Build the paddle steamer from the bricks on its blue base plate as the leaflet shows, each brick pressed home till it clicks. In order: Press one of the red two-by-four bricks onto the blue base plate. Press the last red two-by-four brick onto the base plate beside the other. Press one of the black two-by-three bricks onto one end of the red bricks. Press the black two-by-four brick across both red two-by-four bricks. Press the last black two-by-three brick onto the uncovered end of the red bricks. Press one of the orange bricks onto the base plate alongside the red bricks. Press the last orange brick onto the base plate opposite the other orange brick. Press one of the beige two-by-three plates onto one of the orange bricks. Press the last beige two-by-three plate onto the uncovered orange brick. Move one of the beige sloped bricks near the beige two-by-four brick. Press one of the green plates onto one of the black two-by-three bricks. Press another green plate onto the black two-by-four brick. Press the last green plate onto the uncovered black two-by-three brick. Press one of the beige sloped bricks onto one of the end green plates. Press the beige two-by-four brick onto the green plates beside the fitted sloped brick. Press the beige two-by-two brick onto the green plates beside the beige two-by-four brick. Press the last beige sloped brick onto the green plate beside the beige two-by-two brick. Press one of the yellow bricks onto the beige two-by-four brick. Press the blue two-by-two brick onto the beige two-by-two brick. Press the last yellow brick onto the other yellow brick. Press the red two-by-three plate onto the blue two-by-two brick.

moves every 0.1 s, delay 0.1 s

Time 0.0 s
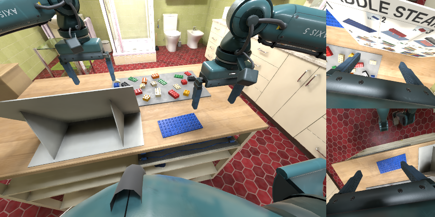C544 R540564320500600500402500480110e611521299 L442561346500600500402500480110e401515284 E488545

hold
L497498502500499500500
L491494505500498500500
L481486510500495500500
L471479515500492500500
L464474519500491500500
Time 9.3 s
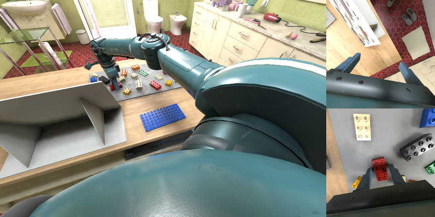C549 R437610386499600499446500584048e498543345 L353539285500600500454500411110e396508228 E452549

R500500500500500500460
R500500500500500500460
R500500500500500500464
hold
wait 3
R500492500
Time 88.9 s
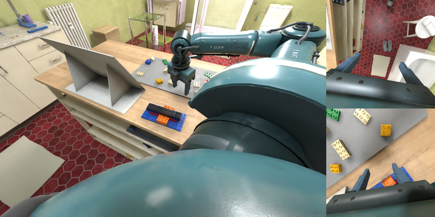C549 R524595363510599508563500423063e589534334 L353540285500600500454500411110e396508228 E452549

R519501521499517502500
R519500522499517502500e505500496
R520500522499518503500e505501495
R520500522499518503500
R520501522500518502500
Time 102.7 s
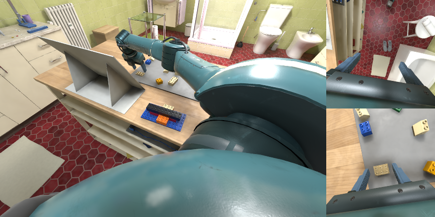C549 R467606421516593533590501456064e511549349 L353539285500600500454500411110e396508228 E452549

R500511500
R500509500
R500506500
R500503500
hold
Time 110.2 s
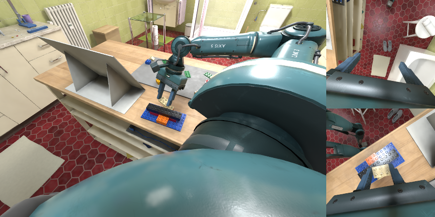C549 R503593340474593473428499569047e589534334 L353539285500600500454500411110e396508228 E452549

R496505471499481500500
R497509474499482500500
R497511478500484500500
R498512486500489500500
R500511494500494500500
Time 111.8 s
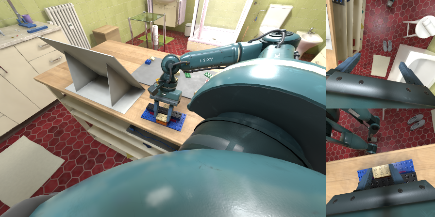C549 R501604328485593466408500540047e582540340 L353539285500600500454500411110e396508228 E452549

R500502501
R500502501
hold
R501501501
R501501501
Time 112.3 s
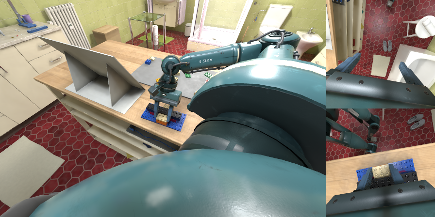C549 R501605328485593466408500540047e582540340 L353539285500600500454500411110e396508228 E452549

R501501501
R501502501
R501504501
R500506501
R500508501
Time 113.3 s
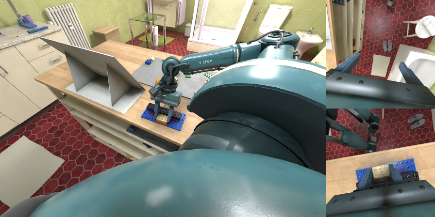C549 R501606329485593466408500540047e582540340 L353540285500600500454500411110e396508228 E452549

hold
R500505499
R499502498500500500500
R499500498
R499500498500500500514
hold
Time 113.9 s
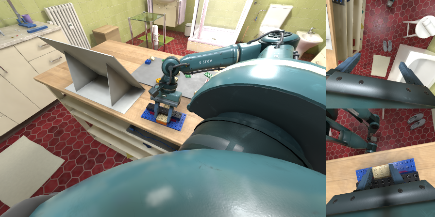C549 R501606328485593466408500540047e582540340 L353539285500600500454500411110e396508228 E452549

hold
hold
R499498500
R500492500
R500484501500501499487
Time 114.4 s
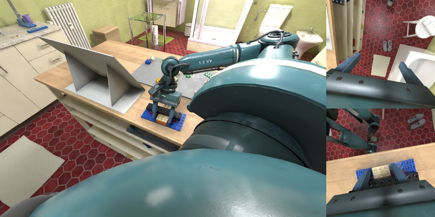C549 R501606328485593466408500540061e582540340 L353539285500600500454500411110e396508228 E452549

R501476505500505499500
R502473511500510500500
R505478519500515500500
R507485526500519500500
R507491529500520500500
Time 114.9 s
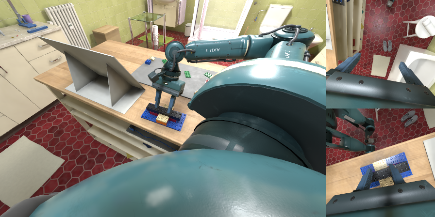C549 R502594334480593469416501554048e585537337 L353539285500600500454500411110e396508228 E452549

R508495529500520500500e511496491
R508498529500519500500e510498492
R508499529501519500500e508498493
R508500529501520500500
R508501528500520500500
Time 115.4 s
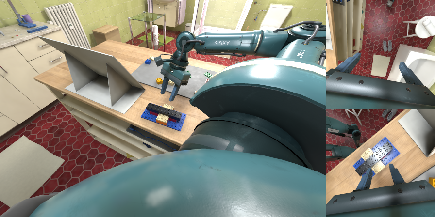C549 R506592349470593478441500580048e591534332 L353539285500600500454500411110e396508228 E452549

R508501527500519500500
R507501528500519500500
R508500527501520500500
R507500527501520500500
R508500527500519500500
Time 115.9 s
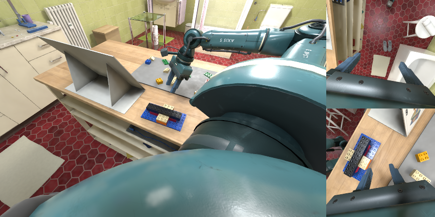C549 R511592363464593490473500596048e593532330 L353539285500600500454500411110e396508228 E452549

R508501527500519500500
R508501526500519500500
R507500526501520500500
R507500526501520500500
R507500526500519500500
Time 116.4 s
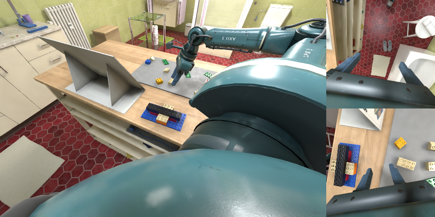C549 R515592377463593503508500600048e593532329 L353539285500600500454500411110e396508228 E452549

R508500526500519500500
R508500526500519500500
R507500526501519500500
R507500526501520500500
R508500526500520500500
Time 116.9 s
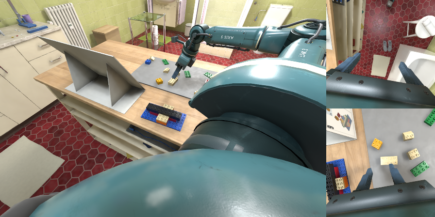C549 R519592391465592516542500591048e592533331 L353539285500600500454500411110e396508228 E452549

R508500526500519500500
R508500526500519500500
R508500526501520500500
R508500526501520500500
R508500527500519500500
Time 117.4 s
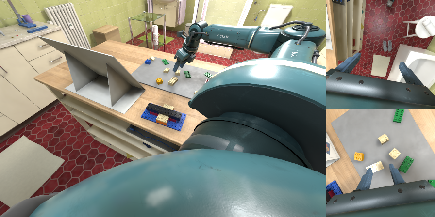C549 R523592405473592527572501570048e588535335 L353539285500600500454500411110e396508228 E452549

R508500527500519500500
R508500527500519499500
R508499527501519499500
R508499527501519500500
R509500527501520500500
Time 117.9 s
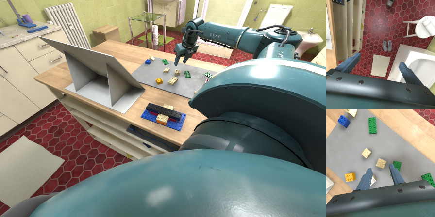C549 R527592419484593534591501541048e582539340 L353539285500600500454500411110e396508228 E452549

R508500528500520500500
R508500528500519500500e477504514
R509500528500519500500
R510501529501519499500
R509504529501519499500
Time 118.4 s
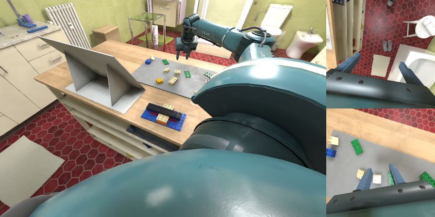C549 R532592434496593537600502506048e571542347 L353539285500600500454500411110e396508228 E452549

R508507527501518500500
R507509523501516500500
R505509516501512499500
R503508508500508499500
hold
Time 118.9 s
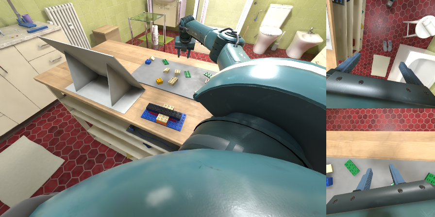C549 R536597445507593536598502478048e553544352 L353539285500600500454500411110e396508228 E452549

hold
R500500500501500500500
hold
hold
B501500500
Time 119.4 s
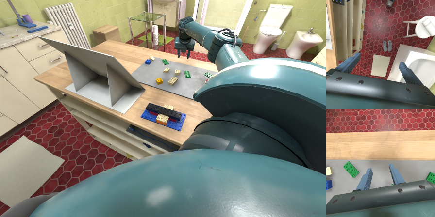C549 R536597445508593537597502476048e551545353 L353539285500600500454500411110e396508228 E452549

B505501500
B510503501
B510503501
hold
R501500500
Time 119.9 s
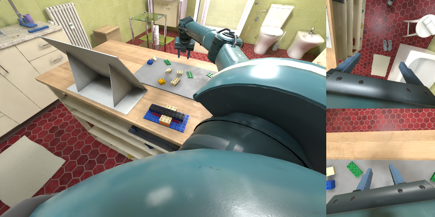C549 R536597445508593537597501476048e552545352 L353540285500600500454500411110e397508227 E452549

B501501500
B503501500
B504501500
B505501501
B506502501
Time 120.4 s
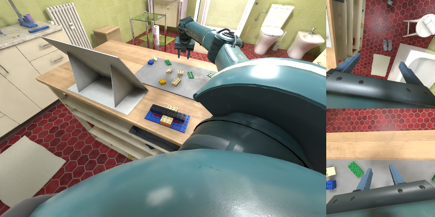C549 R536598445508593537597502476048e552545353 L353540285500600500454500411110e396508228 E452549

B506502501
B507502500
B508502501
B509503501
B509503501
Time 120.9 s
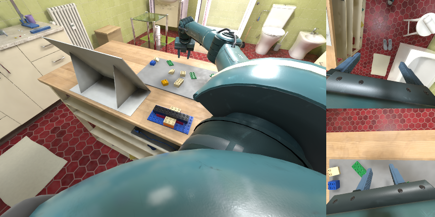C549 R536598445507593537597502476048e552545353 L353539285500600500454500411110e396508228 E452549

B510503501
B510503501
B511503501
B511503501
B511503501
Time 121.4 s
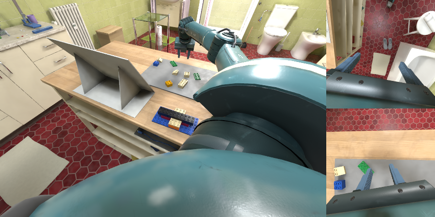C549 R536597445508593537597502476048e552545353 L353539285500600500454500411110e396508227 E452549

B510503501
B510503501
B510503501
B510503501
B510503501
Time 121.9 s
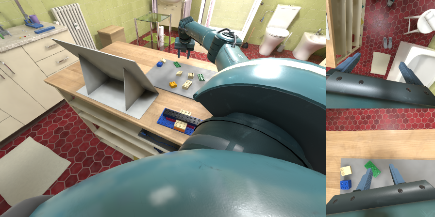C549 R536597445508593537597502476048e552545353 L353539285500600500454500411110e396508227 E452549

B509502501
B508502501
B507502500
B507502500
B506502501
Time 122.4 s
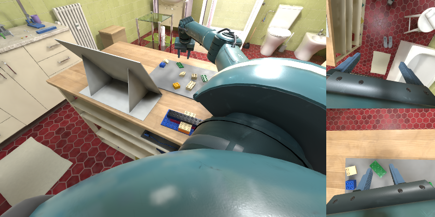C549 R536597445508593537597502476048e552545353 L353539285500600500454500411110e396508227 E452549

B505502501
B504501500
B503501500
B502501500
hold
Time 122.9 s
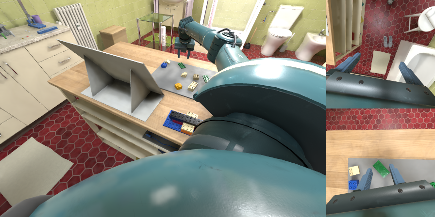C549 R536598445508593537597502476048e551545353 L353539285500600500454500411110e396508228 E452549

hold
B501500500
hold
hold
B501500501
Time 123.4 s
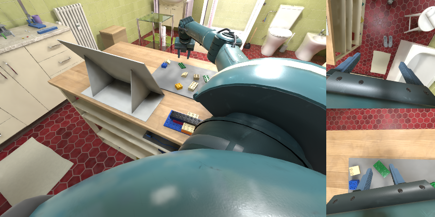C549 R536598445508593537597502476048e551545353 L353539285500600500454500411110e396508228 E452549

B502500501
B503501500
B503501500
B503501500
B503501500
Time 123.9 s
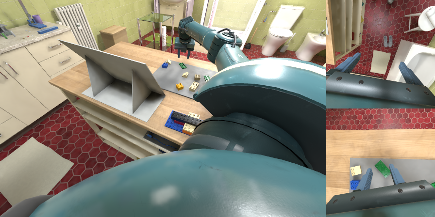C549 R536597445508593537597502476048e552545353 L353539285500600500454500411110e396508228 E452549

B503501500
B504501501
B504501501
B504501500
B504501500
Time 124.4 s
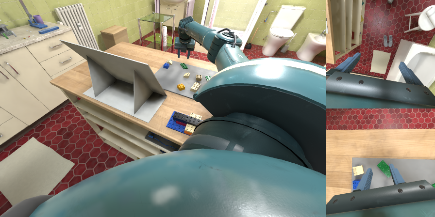C549 R536598445508593537597502476048e552545353 L353539285500600500454500411110e396508228 E452549

B505501500
B505502501
B505502501
B505502501
B505501500
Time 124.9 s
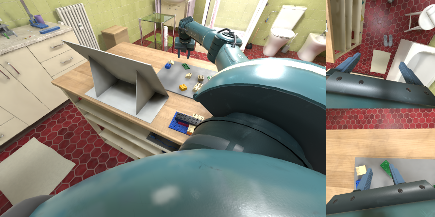C549 R536597445508593537597502476048e552545353 L353539285500600500454500411110e396508228 E452549

B505501500
B505501500
B506502501
B506502501
B506502501
